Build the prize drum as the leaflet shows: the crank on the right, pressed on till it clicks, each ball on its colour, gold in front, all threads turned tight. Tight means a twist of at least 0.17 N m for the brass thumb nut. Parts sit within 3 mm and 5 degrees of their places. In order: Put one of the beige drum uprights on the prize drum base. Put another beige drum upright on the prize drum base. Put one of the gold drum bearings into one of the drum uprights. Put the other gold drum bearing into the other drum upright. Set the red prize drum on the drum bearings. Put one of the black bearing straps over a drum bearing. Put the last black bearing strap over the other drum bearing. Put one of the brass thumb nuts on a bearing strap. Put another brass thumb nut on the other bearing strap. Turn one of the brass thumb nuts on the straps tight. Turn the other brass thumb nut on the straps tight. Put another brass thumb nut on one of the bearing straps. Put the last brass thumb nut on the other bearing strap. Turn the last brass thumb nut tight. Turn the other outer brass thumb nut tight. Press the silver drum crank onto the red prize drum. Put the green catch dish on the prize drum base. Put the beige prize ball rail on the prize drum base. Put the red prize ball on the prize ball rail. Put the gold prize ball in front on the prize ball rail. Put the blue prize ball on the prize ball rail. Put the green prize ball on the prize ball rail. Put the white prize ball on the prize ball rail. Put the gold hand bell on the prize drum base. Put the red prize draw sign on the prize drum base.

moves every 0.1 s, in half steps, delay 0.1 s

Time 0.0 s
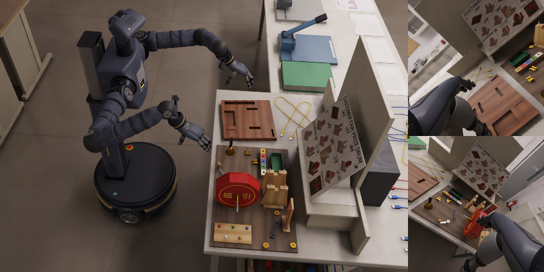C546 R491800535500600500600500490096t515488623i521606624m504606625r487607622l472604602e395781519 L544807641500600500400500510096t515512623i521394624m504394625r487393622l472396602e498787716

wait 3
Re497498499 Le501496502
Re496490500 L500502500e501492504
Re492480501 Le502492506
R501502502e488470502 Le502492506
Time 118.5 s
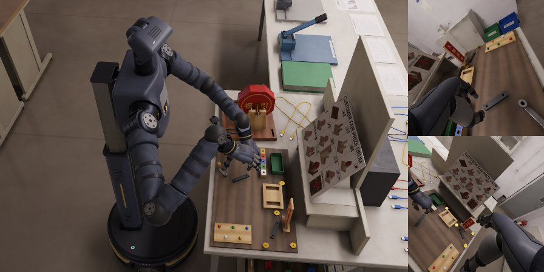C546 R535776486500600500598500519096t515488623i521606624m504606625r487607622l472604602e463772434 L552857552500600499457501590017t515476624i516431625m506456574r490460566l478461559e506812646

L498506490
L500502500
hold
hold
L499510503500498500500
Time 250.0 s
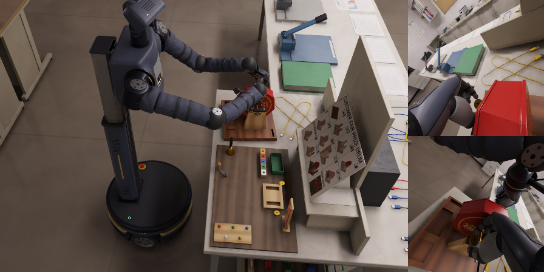C546 R563834630500600499511501599016t515525624i515569626m506543574r490540566l478539559e511775548 L578834668500600500424500435016t516475624i515431625m507457574r490460566l479461560e495813692

L502500499
Ri501493499 Li500504500
Rt500499500i500495500 L500500500t499496500i500504500
Rt500505499i500494498m500500499 L500500500500502500500t499501500i500504500
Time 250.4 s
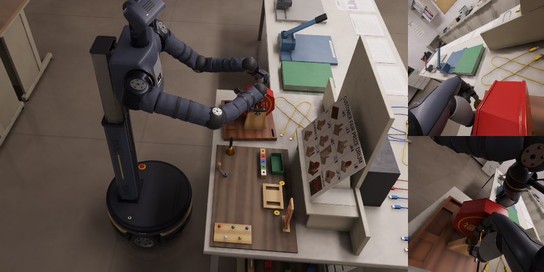C546 R563834630500600499511501599011t515528625i516564626m506544574r490540566l478539559e511776548 L579834668500600500424500435011t515472624i515435625m507457574r490460566l479461560e495813692

R500500500500506500500t500510498i501489497m500500497r500500497l501501498 L501500502500506500500i500502500
R502500499500530500500t501514496i502486495 L500500500500528500500t500495499i500504499m500500499l500500499
R501500497500554500500i502487496m500500497r500500497l501501497e501472468 L497500499500554500500t501489497i501508497m500500497r500500498l500500498
R499500498500566500500t501515496i502487496m500500497r500500497e498472467 L498500501500566500500t502485496i502511496r500500497l501500497
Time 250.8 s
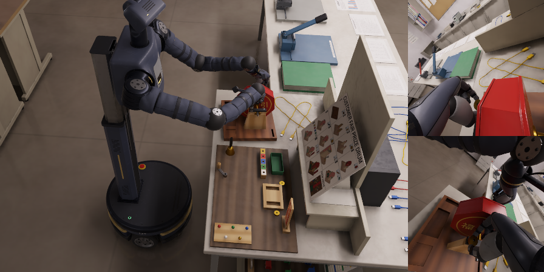C546 R563834630500600499526501597009t515529624i515561625m506544572r490540563l479540557e511775546 L579834668499600500415500447010t515472624i515436625m507457574r490460566l479461559e494813694

R498500501502568499500m500500497l500500498e494506479 L500500500500568500500t501487496m500500497
R498500501502568499500t502514496m500500497r500500497l500500498e488540490 L500498500497570499500t500488497i502512497m500500497r500500497l501499497
R500500500500576500500e486556507 L500498500497576499500m500500497r500500497
R500500500498588501500m500500497r500501497l500501498 L499498498498586501500m500500497l500500498
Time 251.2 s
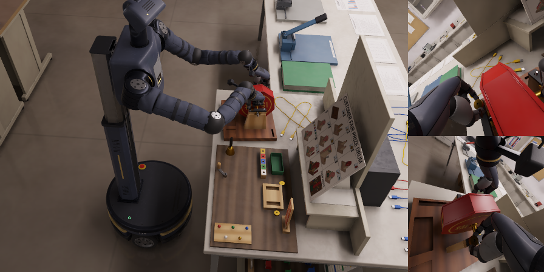C546 R563834630500600500570500571009t513529624i515562626m507544568r490540560l479540555e510776541 L579834668499600500400499497009t516470624i515437625m507457570r491460562l479461556e490811706

R498500501498594501500 L500498500498592501500m500500497r500500497l500500498
R500500500499594498500m500500497r500501498l500501498 L500500500497594499500
R500500500499594498500 L500500500497594499500m500500497r499499497l500499498
R497500499498596501500t504514497m500501497r500501498l500501498e505500583 L499498498498594501500
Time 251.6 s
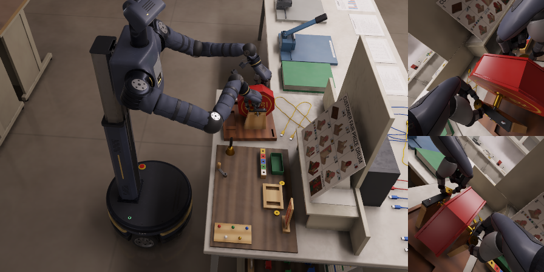C546 R563834630500600500600499509009t514529624i515562626m507544565r490541558l478541552e509783549 L578834667500600501421499562009t516470624i515437625m507457566r491460559l479460553e490805714

R497500499499596503500e507484589 L500498500498594501500
R498500501498594501500e503478595 L500498500498594501500m500499498r500499499l500499499
R497500499498570501500e502476574 L499498498497568499500
R497500499498532501500 L499498498499530498500
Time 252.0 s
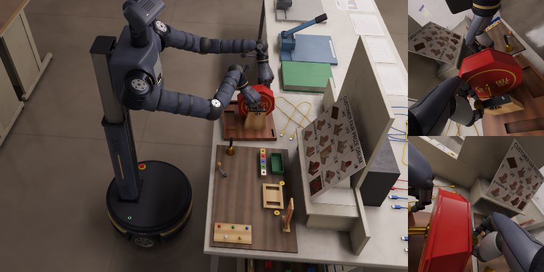C546 R563834630501600501583500444010t514529625i515562626m507545563r490542556l478542551e510782567 L578834667499600500479500598009t516471624i515437625m507456564r490458557l478459552e500797710

Lr500499499l500499499
L499498498
hold
hold
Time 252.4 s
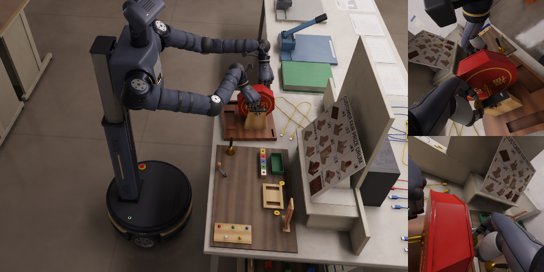C546 R563834630501600500578500438010t515529625i515562626m507545563r490542556l478542551e510780572 L578834667500600500485500599009t516470624i515437625m507456563r490457556l478458551e503795708

hold
R496500500
hold
hold
Rt502513496i502487496r500501500
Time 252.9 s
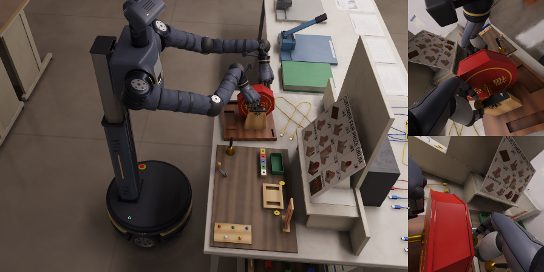C546 R563834630501600500578499438009t515529625i515562626m507545563r490542556l478542551e510780572 L578834667500600500485500599009t516470624i515437625m507456563r490457556l478458551e503795708

Rt501506498i501494498 L500498500500502500500t500494499i501506499
R498500501501494502500t500499500i500501500r500499500 L500498500500496500500t500501500i500499500
R500500500501452502500t500498500i500501500r500499500 L500500500501460502500t500502500i500499500
R500500500500408500500t500497500i500502500 L500502500501424502500t500503500i500497500
R497500499500390500500t500496500i500503500e506486395 L499500498500408500500t500503500i500496500e444538533
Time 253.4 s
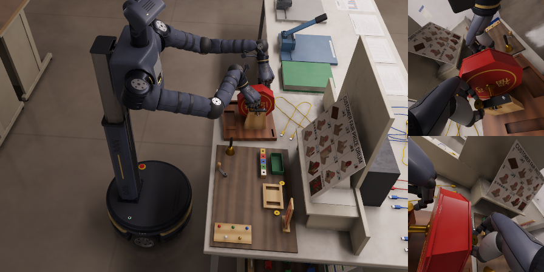C546 R563834630500600500591500459012t516527625i515564626m507545563r490542556l478542551e510780567 L579834668499600500465499594012t516472624i515435626m507456563r490457556l478458551e500797710

R498502501500386500500t500495500i500506500m500499503r500499502l500499502 L499500498499414498500
R499502503501390502500t500498500i500504499m500500504r500499506l500499503e497478416 L500500500499446498500m500500501
R501502502501394502500i500504499m500500506l501498506e498470437 Lm500501505r500502503l500500503
R501502502503408501500m500500506l500499504 Lm500501507r500502506l501502505
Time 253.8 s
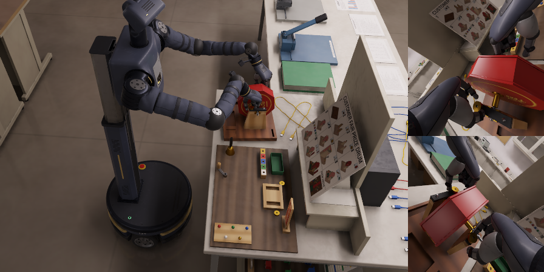C546 R562834630500600499592501540019t515523625i515569625m507544566r490540560l478541553e511776547 L578834667500600500424500565016t516475624i515432626m507456564r490458556l478458551e491803715

R502498499504422500500i500500501m499500506r500500502l500500503e498482473 Lm499501507r500500505l500501503
R501498497502430499500t499501500i500498501m499499505r500500502l500500502 Lt499500500m499500506r500500503l501502504
R502496499502432499500i500498500 Lm500500502r500500502l501501504
R501498502503430501500r500500502 Lm500500502r500500502l501501503
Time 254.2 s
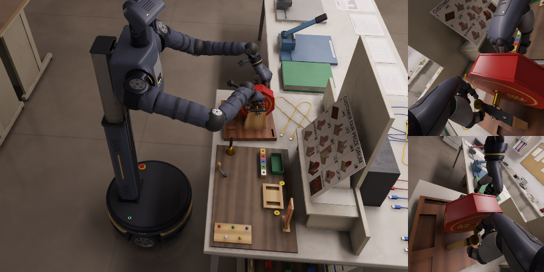C546 R563834630500600499553501585018t515524625i515570626m506544573r490540563l478540558e511772541 L578834667500600500424500565016t515475624i516431626m506457572r490459562l478460556e491803715

R500500500500430500500m500500501r500500502l501500501 Lm500500502r500500502l500500502
R498500501500440500500 Lr500500502
R498500501502466499500l500499501 Lm500499501r500500502
Rr500500501l500499501
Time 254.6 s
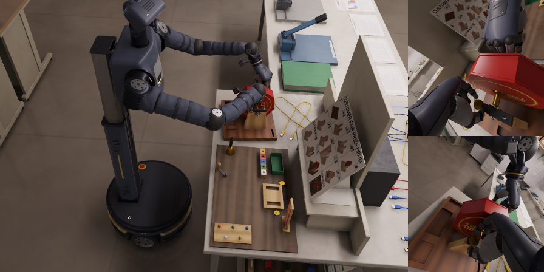C546 R563834630500600500510500599017t515525625i515569625m506543574r490540565l479540559e511776547 L579834667500600500424500566016t515475624i516431626m506457574r490459564l478460559e491803715

R498500501500498500500 Lr500501501
Lr500501501
hold
hold
hold
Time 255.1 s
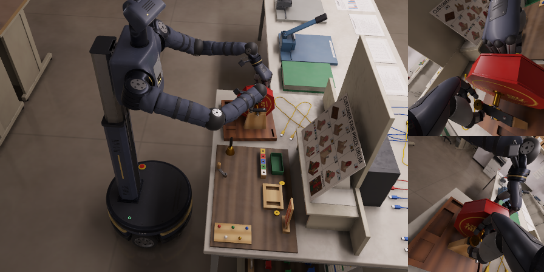C546 R562834630500600500508500600017t515525625i515569625m506543574r490540566l479539560e511777548 L579834667500600500424500566016t515475624i516431626m506456574r490460566l478460559e491803715

R502500499
hold
R502500499
hold
hold
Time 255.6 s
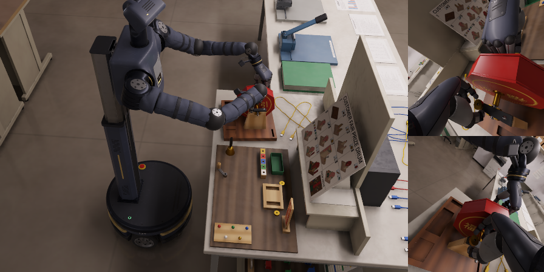C546 R563834630500600500508500600017t515525625i515569625m506543574r490540566l479539560e511777548 L578834667500600500424500566016t515475624i516431626m506456574r490460566l478460559e491803715

R501500502t500502500i500499500 Lt500498500i499502500
Rt500505500i500496500 Lt500495500i499506500
R501500502500502500500t500505500 Lt500495500i500506500
Rt500505500i500496500 Lt500495500i501507500
Rt500500499i500496500 L500500500500502500500t500498499i500503499
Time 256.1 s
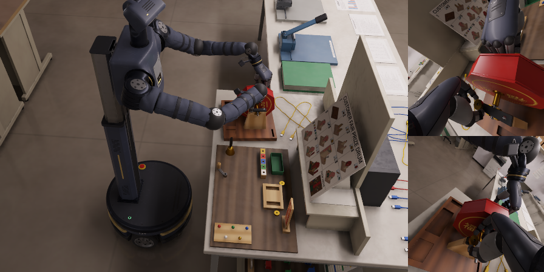C546 R563834630500600500509500600013t515527625i515567625m506543574r490540566l479539560e511777548 L578834667500600500424500566012t515473625i515435626m506456574r490460566l478460559e491803715

R500500500500506500500i500496500 L500500500500506500500t501493498i501508497m500500499r500500499
R500500500500526500500t500499500i500498500 L500500500500526500500t501487496i502514495m500500497r500500497l500500498
R499498498500548500500t501508499i500496499r500500499e500476466 L500500500500548500500t501483495i503517494l501500497
R499498496500560500500t502515497i501491497m500500497r500500497l501500497 L497498499500560500500i503516495m500500497r500500497
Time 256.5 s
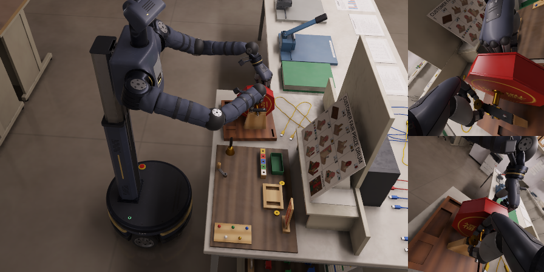C546 R563835630500600500518500598012t514526624i516564626m506543574r490540566l479539560e511776546 L579834667500600500431500572010t516472624i515437625m506456573r490460565l478460559e492802715

R499500498500564500500t502519495i502486495 L497498499500564500500t501485496m500500497r500500497l501499498
R498500501500566500500i502485495m500500497r500500497 L499498498500564500500m500500497r500500497l500500498
R498498501500560500500t503516495i502485495m500500497r500500497l501500497 L500498500500560500500m500500497r500500497l500500498
R500498500500538500500m500500497 L498498501500536500500
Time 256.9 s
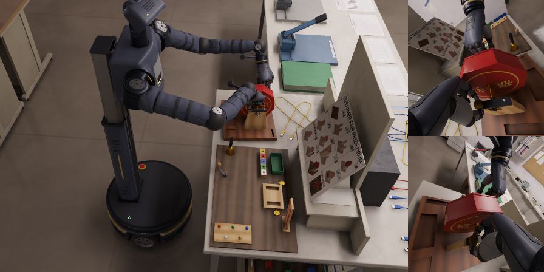C546 R563835630500600500560500580008t513530624i516563625m506543571r490540563l479539557e512770542 L578834667500600500471500596009t515471624i516438625m507456569r490460561l479460555e500797711

Rt505516495m500500497r500500497 L498498501500512500500m500500497r500499497l500499498
Rm500500497r499500497l500500498
Lm500500497l500499498
Rm500500497r500501497l500501498 Lm500500497r499499498l500499498
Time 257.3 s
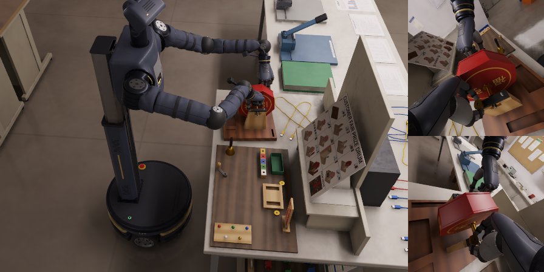C546 R563835630500600500573500569008t513530624i515563625m506544568r491540560l479539554e512769542 L578834667500600500487500599009t515471624i516438625m507456566r490459558l479459553e503795708

L499498498
R498498501m500500497l500501499
Lm500499499r500498499
Rt505516495m500501498r499501499l500501499
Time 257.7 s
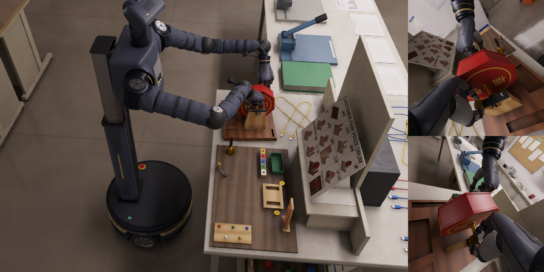C546 R563835630500600500573500569008t513530624i515563625m506544564r491541557l479540552e512769542 L578834667500600500487500599009t515471624i516438625m507456563r490459556l478458551e503795708

R497498499
hold
Rt505516496r500502499l500501499
Rt503508498i501492498r500501500 Lt501492498i501508498
R498498501t499500500i500499500r500499500l500499500 Lt500499500i500501500
R498498501500486500500t500498500i500501500l500499501 L499498498500486500500t500502500i500499500
R498498501500460500500t500497500i500503500r500499500e501488497 L500498500500460500500t500503500i500497500
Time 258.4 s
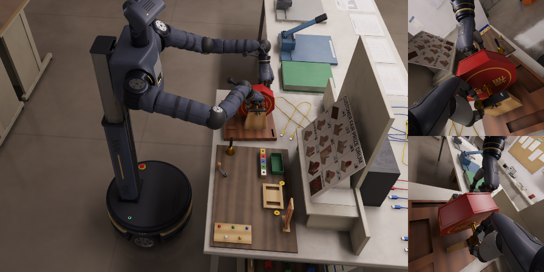C546 R563834630500600500572500570011t513529624i515565625m506545563r490542556l478541551e512769542 L578834667500600500486500599012t515472624i516437626m507455562r490457556l478458551e503795708

R497498499500442500500t500497500i500503500 L498500501500442500500t500503500i500496500
R500498500500436500500 L498500501500438500500
R500500500500436500500 L500500500500436500500t500501500i500497500m500501504r500501502l500501501
R498502501502454499500t501499500m500499505r500500503l501499503 L500500500500432500500i499498500m500501506r500502506l501502505
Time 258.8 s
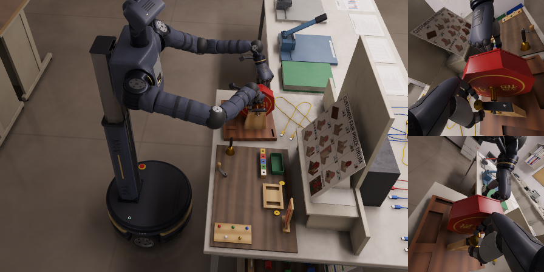C546 R563834630500600499536501593015t513526624i515568625m506545563r490541556l478541551e512770543 L578834667500600500446500584017t515476624i516433626m507455562r490457556l478458551e496799713

R499500498502480499500m500498507r500499503 L500500500500430500500r500501505l500501504
Ri500501500m500498508r500499507l501498504 L500498500500448500500m500500506r500501503l500501503
Rt501499500m500500502l500499505 L499498498499478498500m500500506r500500502l500500502
R500500500m500500502 Lr500500502
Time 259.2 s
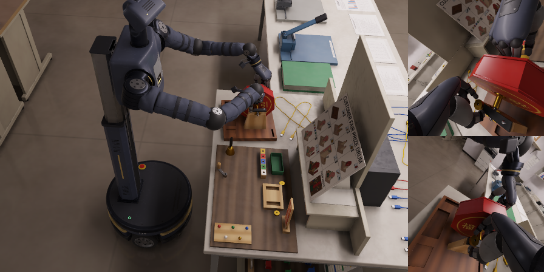C546 R562834630500600500522500598015t514526624i515569626m506542570r490540562l479539555e511773545 L578834667500600500416500554017t515475624i515431626m507456570r490459561l478460555e490803716

Rm500500502r500500502 Lr500500502
Rm500500502r500500502l501500502 Lm499500501r500500502l500500502
Rm500500502r500500502 Lr500500502
Rm500500502 L498500501r500500502
L498502501501500502500m500500501l501500501
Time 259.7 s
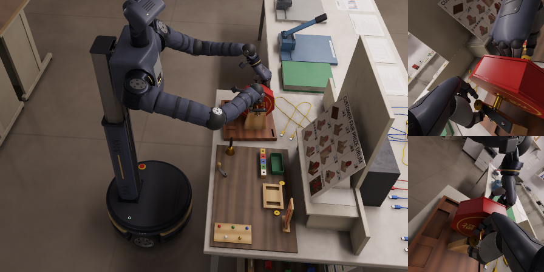C546 R563834630500600500522500598016t515525624i515569626m506542571r490540565l479539559e511773545 L579834667500600500416500554017t515475624i515431626m506456574r490459564l478460558e490803716

Rm500501502 Lr500501501
L500500500r500501501
Ll500501501
hold
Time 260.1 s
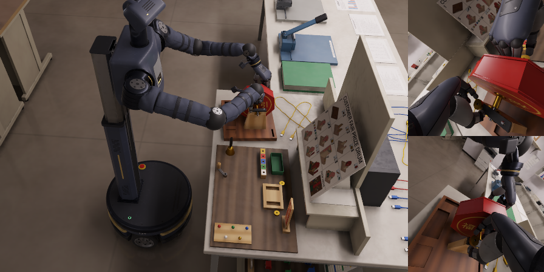C546 R563834630500600500522500598016t515525624i515569626m506543574r490540566l479539560e511773545 L578834667499600500416500554017t515475624i515431626m506456574r490460566l479461559e490803716

Rt500505500i500494500 Lt500495500i500506500
R501500502
R503500501i500494500 Lt500495500i500507500
Rt500499500i500494500 Lt500498500i501507500
R500500500500502500500t500501499i500497499 L500500500499502498500t500496499i501506498m500500499
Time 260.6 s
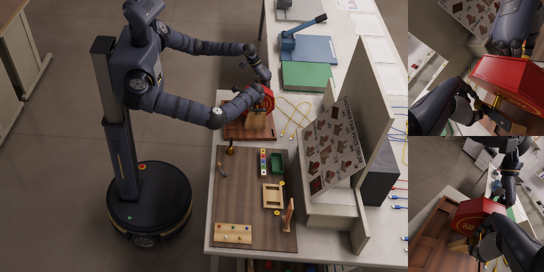C546 R563834630500600500522500598011t515528625i515564626m506543574r490540566l479539560e512773545 L578834667500600500416500554011t515472625i515436626m506456574r490460566l478461560e490803716

Rt501508498i501492497m500500499r500500499l500500499 Lt501490497i502512496m500500497r500500498l501499498
R500500500500508500500t501515496i502488495m500500497r500500497l500500497 L498500501500508500500t501483495i502516494r500500497
R499500498500532500500t502517495i503485495l501500497 L498500501500532500500t501484495m500500497l501500497
R499498498500552500500m500500497r500500497e503464480 L499498498500552500500t501484495i503517494m500500497r500500497l501500497
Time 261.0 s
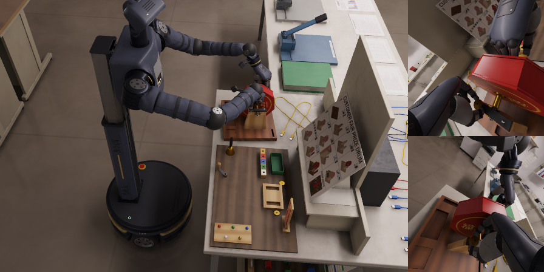C546 R563834630500600500528500596009t514528624i515562625m506543572r490540564l479539558e512773545 L578834667500600500420500559009t515470624i515437626m506456572r490460564l479460558e490803716

R499498498500562500500m500500497r500500497l501501497 L499498498500560500500m500500497r500500497
R499500498500564500500t503515496m500500497 L500498500500564500500m500500497r500500497l500500498
R499500498500564500500i501485495m500500497r500500497l500500498 L498498501500564500500m500500497r500500497l500500498
R499498498500556500500m500500497r500500497l500500498 L497498499500556500500
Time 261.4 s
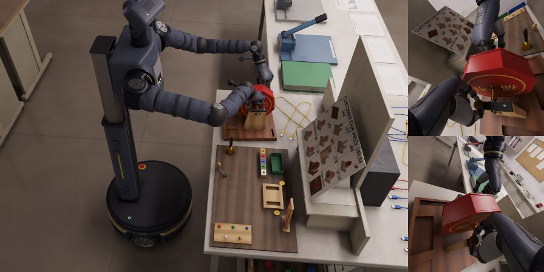C546 R563834630500600500568500573009t514529624i517562625m507543569r490540561l479540555e512766542 L578834667500600500455500589009t516470624i516438626m506456568r490460560l479461555e495799714

R500498500500534500500 L499498498500532500500m500500497r500499497l500499498
Rt504515496m500500497r500501498l500501498
Lm500500497l500499498
hold
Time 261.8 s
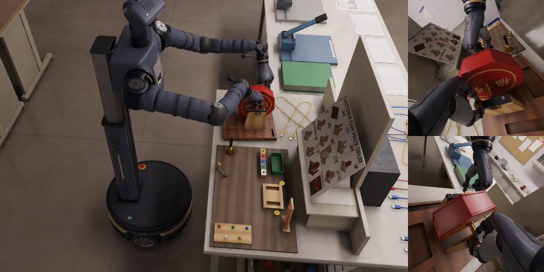C546 R563834630500600500582500558009t514529624i515562625m507543565r490540558l479540552e513766544 L578834667500600500473500596009t516470624i516438626m506456565r490459557l479460552e500796711

Rt503510497i502491497 Lt499490498i501511497r500499499
Rt500502500i500498500m500500501 L499498498500502500500t500498499i500503499m500500501r500500501l500500501
R499498498500492500500t500499500i500501500 L498498501500494500500t500501500i500499500r500500501
R497500499500468500500t500498500i500502500 L500498500500468500500t500502500i500497500
R497500499500446500500t500497500i500503500 L500498500502446499500t500503500i500496500
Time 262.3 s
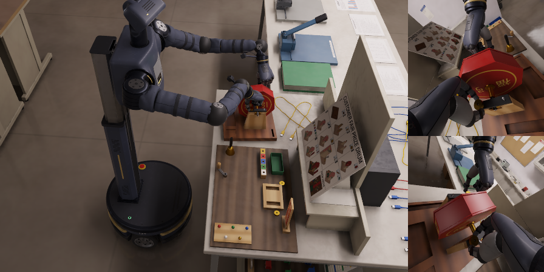C546 R563834630500600500578500563011t514528624i515564626m507543565r490541557l479540552e513766543 L578834667500600500468500595011t516472624i515436626m506456565r491459558l478459552e500797711

R497500499500436500500t500497500 L498500501500438500500t500503500i500496500
R500498500500436500500t500499500 L498500501500438500500i500496500m500500502r500500501l500501501
R501498502503448501500 L500500500500436500500t499500500m500502504r500501504l501502503
R499500503503472501500 L502500499500430500500m500503504l501502503
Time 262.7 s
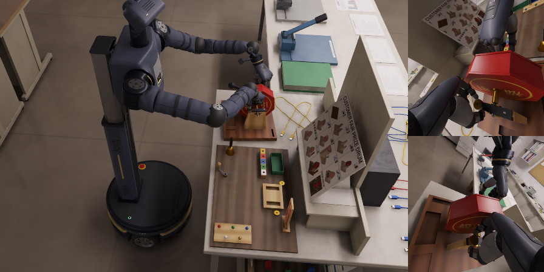C546 R563834630500600499543500591015t514525624i515567626m507543565r490541557l479540552e512767542 L578834667500600500429499570017t516475624i515432626m506456566r491459558l478460553e493801716

Rt501500500i500502500m500500502r500499504l500499502 L500500500500438500500t499500500m500502504r500501503l501502503
Rm500501504 L499498498499466498500m500500502r500500502l500500502
Rr500500504l500500504 Lm500500502r499500502l500500502
Rm500500505r500501503l500500503 L500500500m500500502r499500502
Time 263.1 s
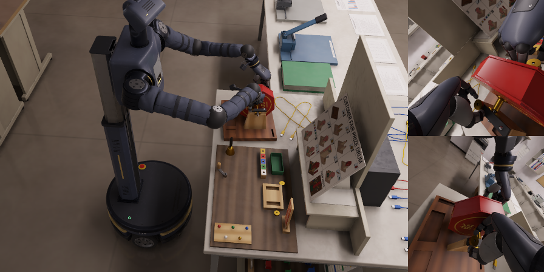C546 R563834630500600500536500593016t514526624i515568626m507544568r491540561l479539554e512769543 L578834667500600500409501541016t515475624i515431626m506458570r491460563l479462557e489804716

Rm500499504r499501503l500500503 Lm500500502r500500502l500500502
Rm500499504r500500502 Lr500500502
Rt501501501i500497500r500500503l501500503 Lt500497500i500503500m500498503r500499502l500499502
Rt501504501i500494500 L498500501t500495500i500506500
